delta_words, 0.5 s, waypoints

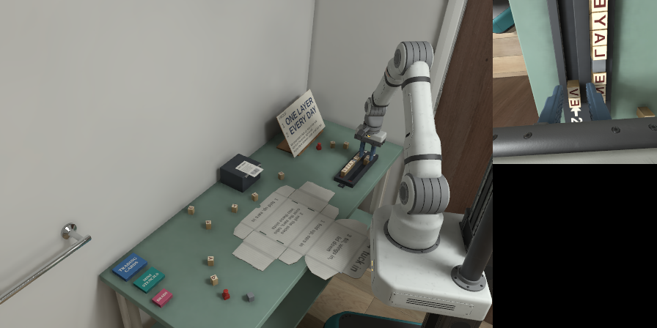R 492 1070 1523, 0 100 -1, -81 0 59, 31. Base. Camera 1123, 0 59 81, 100 -1 0

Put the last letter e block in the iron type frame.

R left 160 up 16 near 101 tipaway 4 ccw 6 tipleft 2 B500500500
